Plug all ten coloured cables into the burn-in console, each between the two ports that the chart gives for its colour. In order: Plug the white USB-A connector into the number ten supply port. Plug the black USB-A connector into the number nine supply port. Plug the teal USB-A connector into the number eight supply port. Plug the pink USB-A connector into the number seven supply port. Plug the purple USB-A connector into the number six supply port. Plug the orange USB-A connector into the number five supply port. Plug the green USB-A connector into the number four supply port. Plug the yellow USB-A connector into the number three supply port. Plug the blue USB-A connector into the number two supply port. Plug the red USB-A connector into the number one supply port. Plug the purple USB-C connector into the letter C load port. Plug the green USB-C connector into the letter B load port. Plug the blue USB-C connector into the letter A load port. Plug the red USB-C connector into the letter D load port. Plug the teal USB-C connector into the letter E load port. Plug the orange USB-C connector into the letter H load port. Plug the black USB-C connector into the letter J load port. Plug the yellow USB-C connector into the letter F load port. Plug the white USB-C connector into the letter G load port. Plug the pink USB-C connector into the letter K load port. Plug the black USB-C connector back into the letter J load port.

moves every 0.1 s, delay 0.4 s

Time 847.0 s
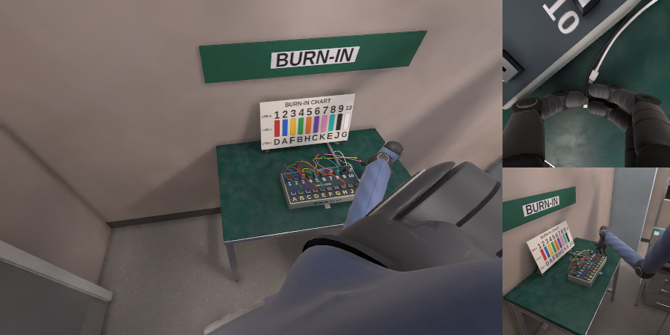C550 R649736416500600501553499585005t500486658i515513659m485514660e576681307 E465550

hold
hold
R500497498
R502495497
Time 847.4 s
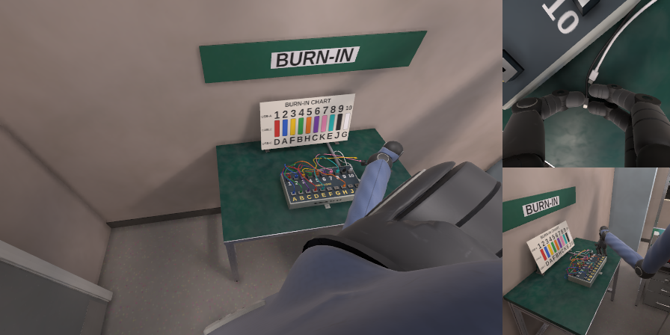C550 R649736416500600501553499585005t500486657i515513659m485513659e576681307 E465550

R505492496m500498500
R507489495i500499500
R508486494t500502499i500498499m500497499
R508485493t500503499
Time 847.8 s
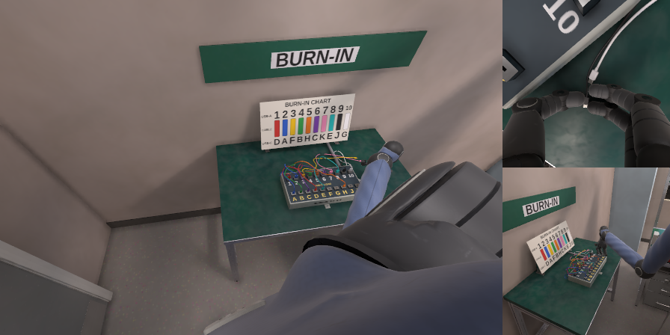C550 R649735416500600501553499585004t500487657i515513659m485513659e576681307 E465550

R505489495i500498499m500496498
Rt500504498i500498499m500495498
R500499499t500505498
Ri500498499m500494497
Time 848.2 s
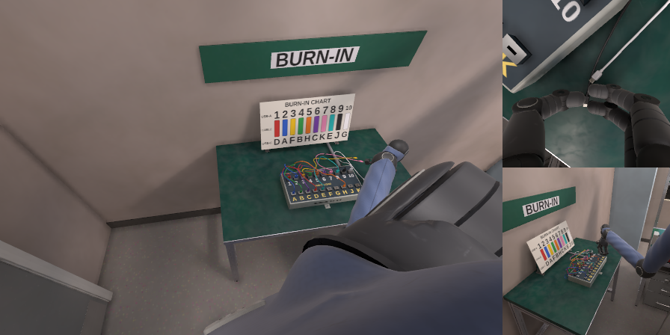C550 R652730414501600501553499585003t500487658i515511659m485513660e578680306 E465550

Rt500506497i500498499m500493496
Ri500497500m500492496
Ri500498500
Rt500506497m500491496
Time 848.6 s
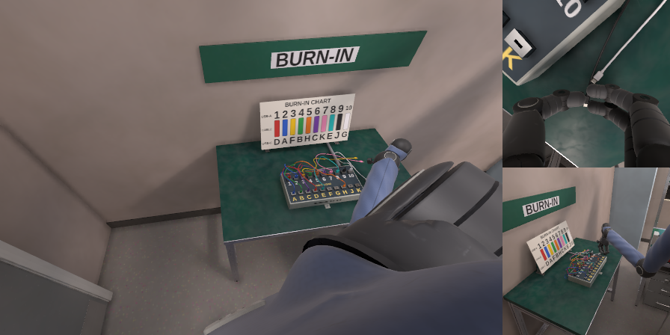C550 R653730414500600501553499585001t500488658i515509658m485513660e578680306 E465550

Ri500499500
hold
hold
hold
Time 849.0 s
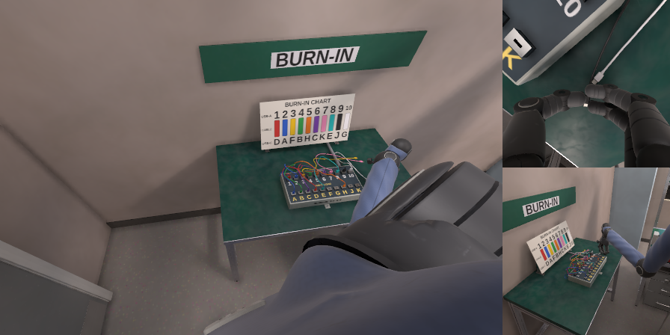C550 R653730414500600501553499585000t500488658i515507657m485514661e578680306 E465550

Rt500506497i500499500m500490495
hold
R501499497500501500500
R504500494500503499500
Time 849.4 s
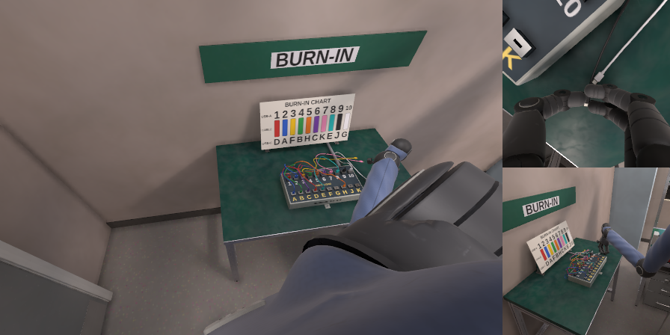C550 R653730414500600501553499585000t500489658i515506657m485514661e578680306 E465550

R508501490500506499500m500489494
R512501486501509500500
R513501486501510500500
R510500489500507500500
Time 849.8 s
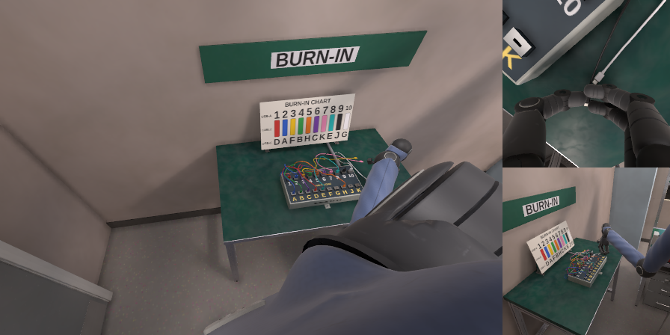C550 R654730413501600501554499584000t500489658i515506657m485514661e579680305 E465550

R506499494500504500500
hold
R500498499
R500498498499500499500
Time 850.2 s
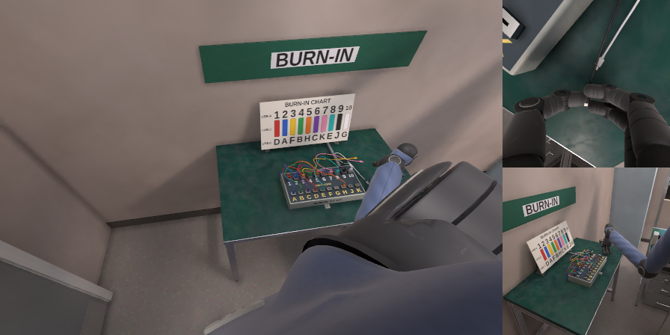C550 R658731408501600502564498577000t500489658i515506657m485514661e579681304 E465550

hold
hold
R497499497501502500500
R494501495501505500500
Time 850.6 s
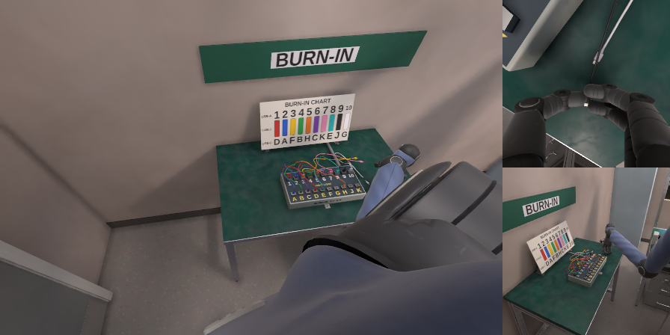C550 R659731408501600501566498575000t500489658i515506657m485514661e580681303 E465550

R492504493500507500500t500505498m500490495
R492506493500508500500i500501501
R495507495500507500500t500504498
R497505497500505500500t500504498i500501500m500493496
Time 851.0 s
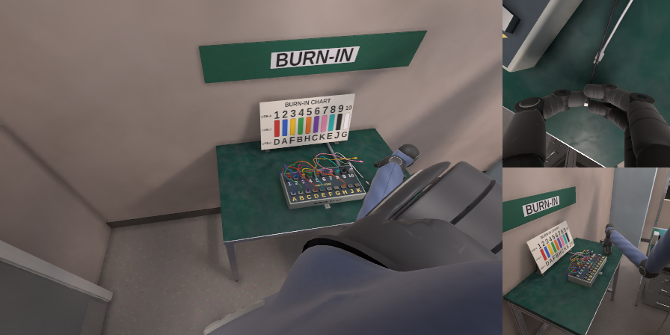C550 R658732407502600502568498573000t500489658i515506657m485514661e579681302 E465550

Rt500501499i500500499m500498499
Rt500499499m500501500
Rt500498500i500502500m500503500
R500499499t500496500i500504500m500504500
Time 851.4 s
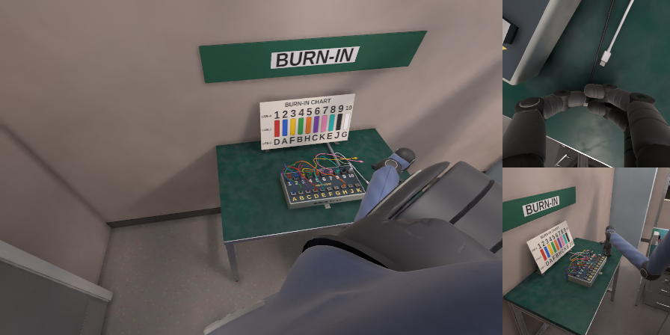C550 R656735405502600501575498566000t500488659i515506658m485513661e578682300 E465550

Rt500495500i500506500m500505500
Rt500494500i500509502
Ri500508502m500502499
Ri500506502m500500499
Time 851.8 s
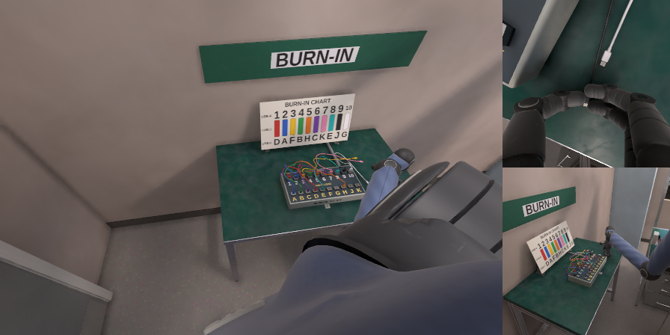C550 R656735405502600501575498566003t500486659i515508657m485515661e578682300 E465550

hold
hold
hold
hold
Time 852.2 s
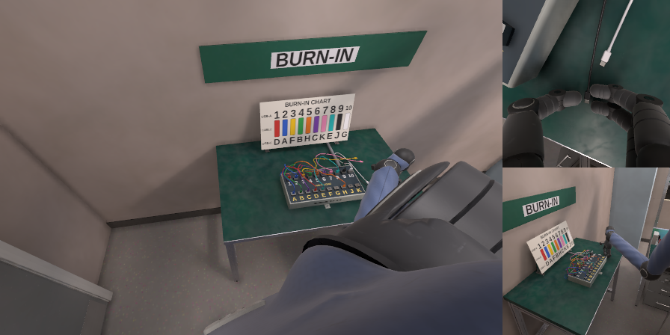C550 R656735405502600501575498566014t500481659i515516659m485518660e578682300 E465550

R500500499
R500502498
R499502498
R500498499
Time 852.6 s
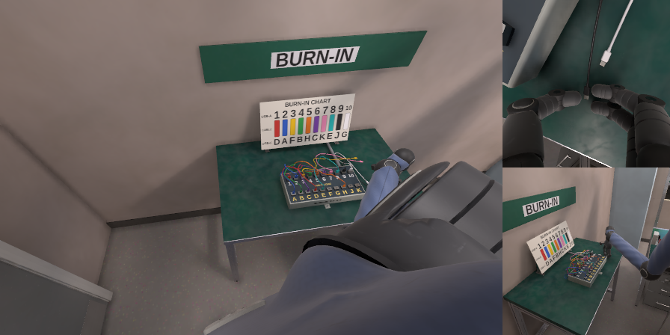C550 R656735405502600501575498566015t500480659i515518659m485518660e578682300 E465550

hold
R500498499
hold
hold
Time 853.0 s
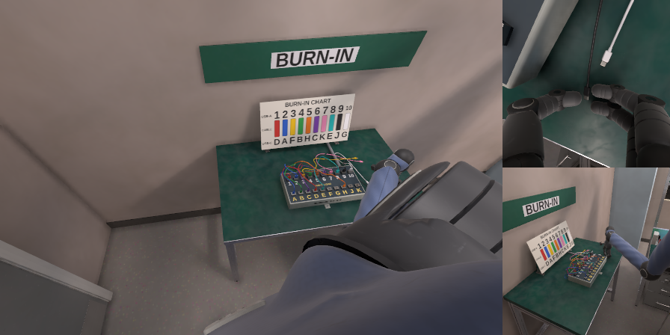C550 R656736405502600501575498566015t500481658i515518659m485518660e578682300 E465550

hold
hold
hold
hold
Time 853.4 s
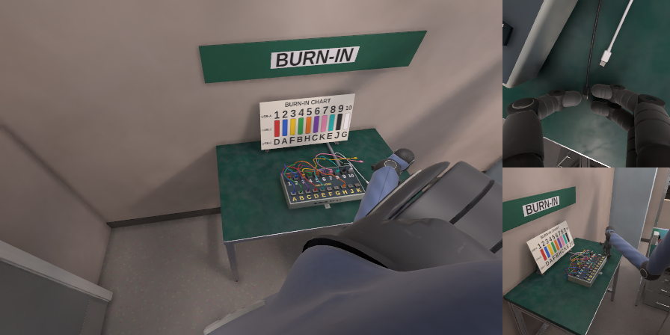C550 R656735405502600501575498566015t500481659i515518659m485518660e578682300 E465550

R498497500501500499500
R496496502502500497500
R493496505502499495500
R492496506502499494500
R493497506502500494500
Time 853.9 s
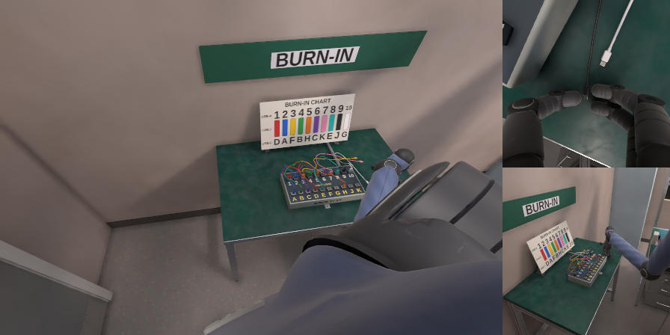C550 R656735405502600501575498566015t500481659i515518659m485518660e578682300 E465550

R495498504502500495500
R495499503502500496500
Rt500502499
Rt500505497i500497499m500497498
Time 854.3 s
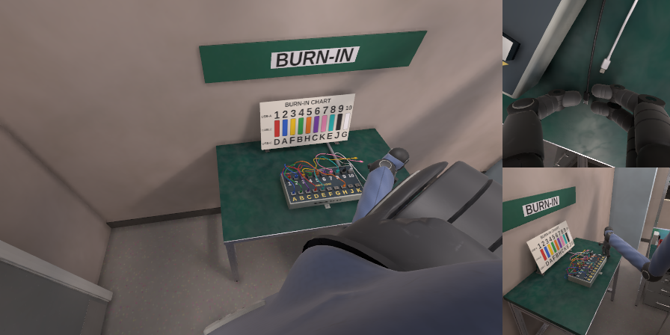C550 R653735408509599504574490566015t500481659i515518659m485518660e578683296 E465550

Rt500508496i500495498m500494497
Rt500508496i500493497m500492497
Ri500494498
Rt500493504i500502502m500502502
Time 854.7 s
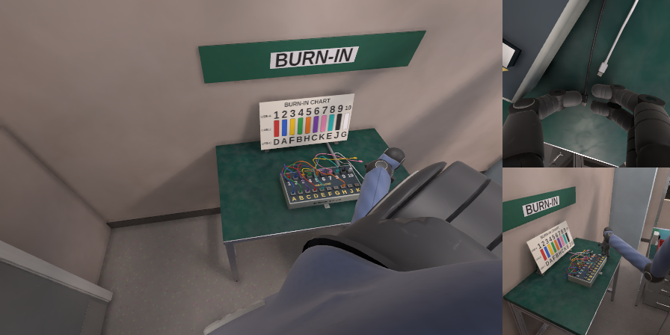C550 R653734409512599506572487568013t500483658i515518659m485518660e577684295 E465550

Rt500490506m500504503
Rt500488506
Rt500490504
Rt500491504
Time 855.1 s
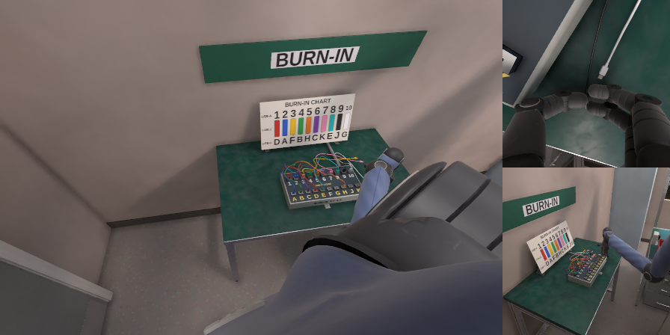C550 R652734409513599506573487567000t500492654i515511657m485511657e577684295 E465550

Rt500491503
Rt500491503
Rt500491503
hold
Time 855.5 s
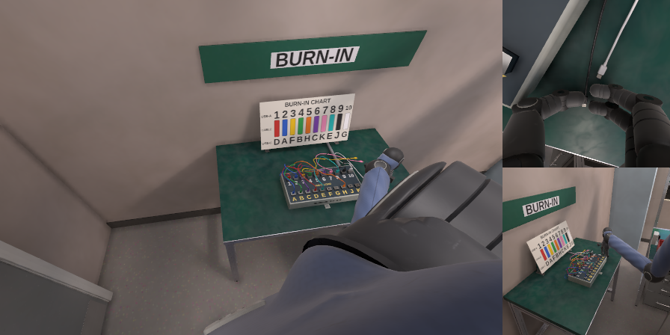C550 R653734409513599506573486567007t500486658i515515660m485515660e577683294 E465550

hold
Rt500491503
R497499498499501501500
R498500498497500505500
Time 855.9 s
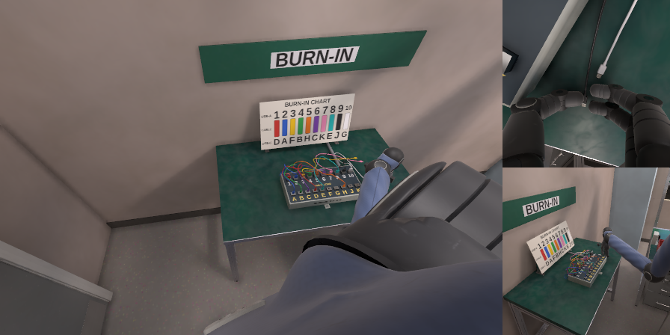C550 R653734409513599506573486567008t500484658i515515660m485515660e577683294 E465550

R499501499496499508500t500492504
R499500500497500505500
R499499499t500505500i500496500m500495500
Rt500508498
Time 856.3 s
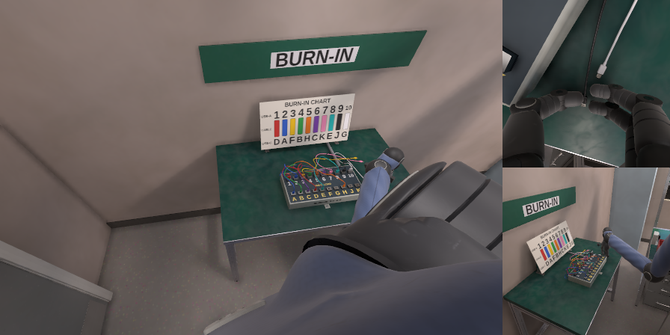C550 R653734409511599505573488567010t500482658i515515660m485515660e578683297 E465550

R500500498500500500500t500509498i500495500m500495500
Rt500507498i500495500m500495500
Rt500500499i500495500
R500499499i500495500m500500499
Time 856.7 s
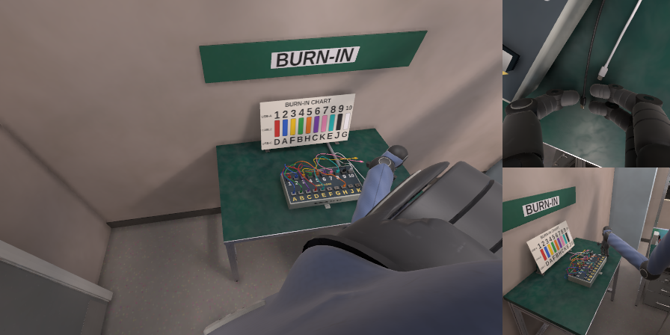C550 R653735409505600501573495568011t500479661i515514660m485513660e578682300 E465550

Ri500495500m500501500
Ri500495500
Rt500503499i500500499m500498500
R500500498t500505498i500499498m500496498
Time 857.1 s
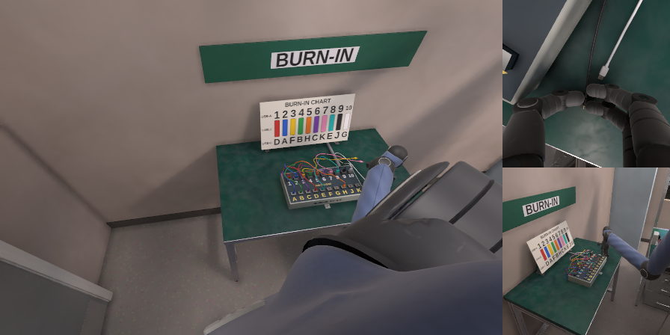C550 R653735409505600501573496568002t500484659i515508660m485509660e578682300 E465550

hold
R500499499m500496499
hold
R500499499t500504498m500496499
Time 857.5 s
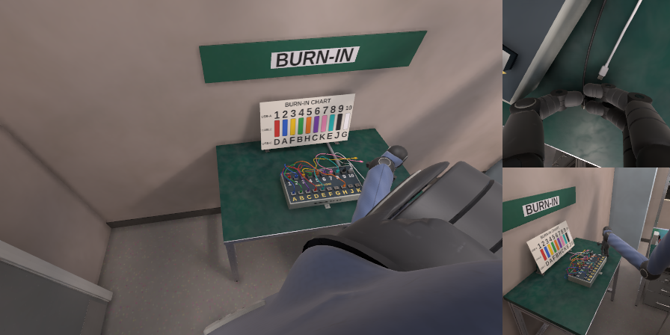C550 R653735409505600501573496568001t500484659i515505660m485510660e578682300 E465550

Rt500505498i500498499
hold
hold
R500498499t500507497i500496499m500495498
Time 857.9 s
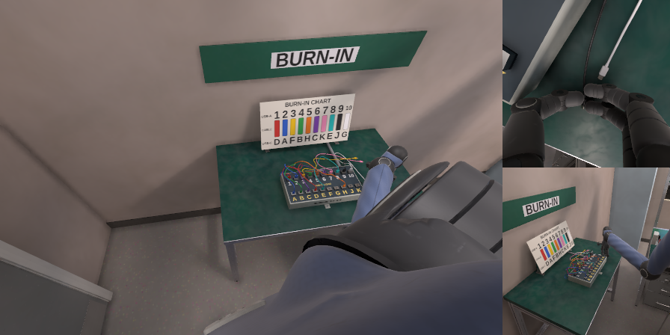C550 R653735409505600501573496568000t500485659i515506659m485509660e578682300 E465550

R500496499t500507496i500496498m500494497
R500493499t500508496i500495498
R500490499m500494497
R500487499t500505497i500497499m500496499
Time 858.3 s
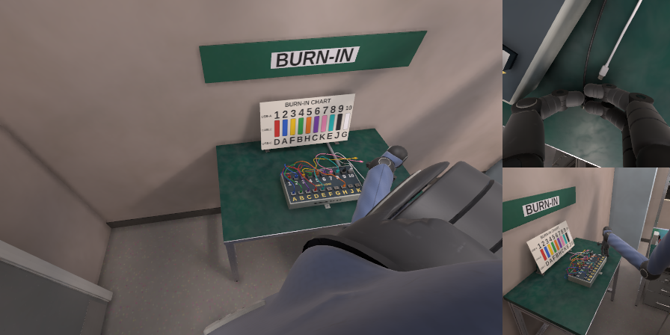C550 R653735409505600501573496568000t500485659i515506659m485509660e579682300 E465550

R500486499t500504498i500499499m500497500
R500490499
hold
hold
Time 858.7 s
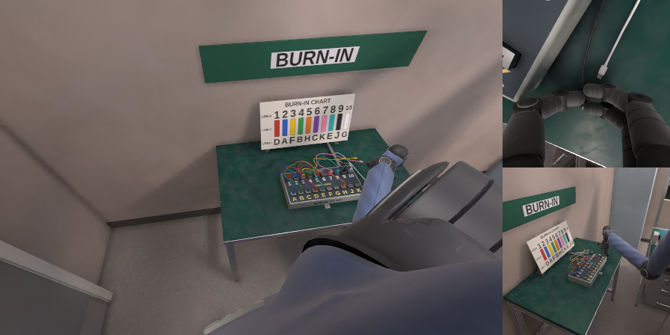C550 R653733409505600501573496568000t500486659i515505660m485507659e579682300 E465550

hold
R501496500500499501500
R503493502499497502500
R506489506498494502500i500497499
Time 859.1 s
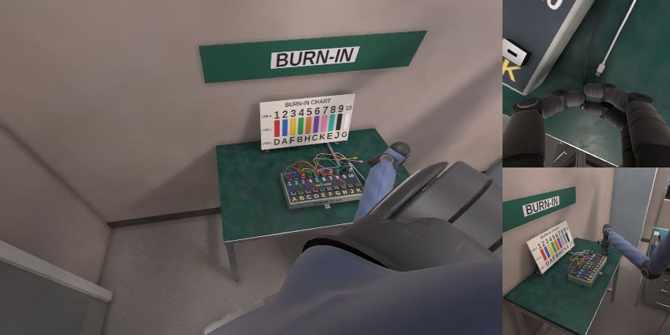C550 R653730409505600501573496568000t500486660i515506660m485507660e580682300 E465550

R509487510497492503500
R510491514497490503500
R509498517497490503500
R506508514497490504500
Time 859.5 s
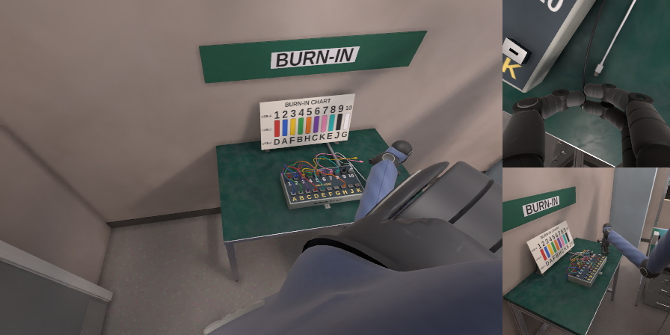C550 R654728411503600500570498572000t500486660i515506660m485507660e582680303 E465550

R504514510497490504500
R502515507498491503500
R501512504499493502500
R499509501499496501500
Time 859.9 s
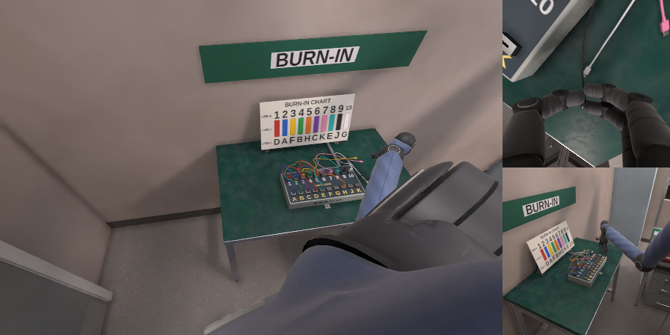C550 R658728417498600494558506581000t500486660i515505660m485507660e586676313 E465550

R499505500500497501500
R500501499t500502498i500502499m500500499
Rt500497499i500509500m500507500
Rt500494499i500513500m500511501
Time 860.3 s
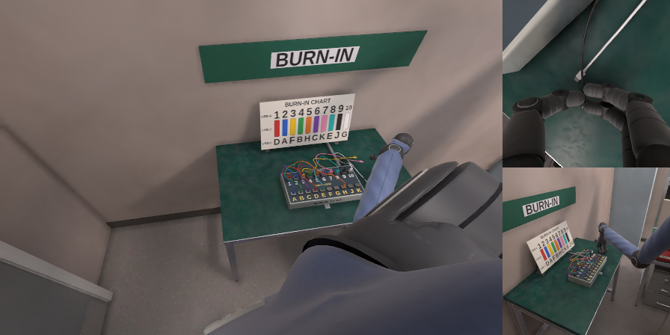C550 R658734420495599491549511586000t500486660i515505660m485507660e586673318 E465550

Rt500494499i500512500m500511501
Ri500507500m500507500
hold
Rm500502500
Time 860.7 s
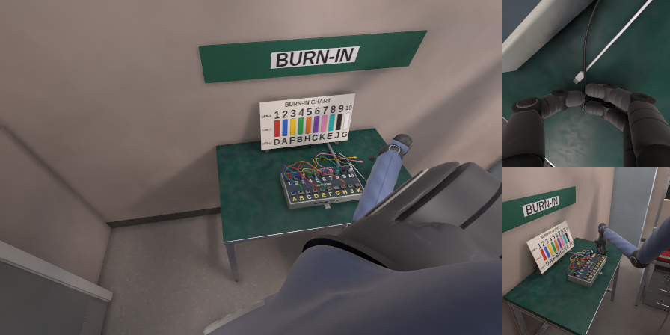C550 R658735420494599491548511587007t500483659i515512660m485513660e586673319 E465550

hold
Rm500500501
hold
hold
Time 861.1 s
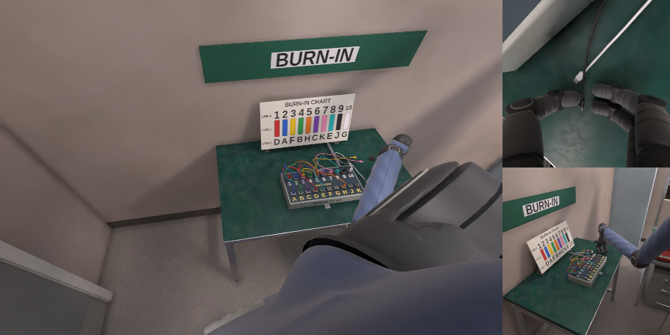C550 R658735420494599491548510587018t500479658i515519660m485519660e586673318 E465550

hold
R501498498
R503498497
R504498498
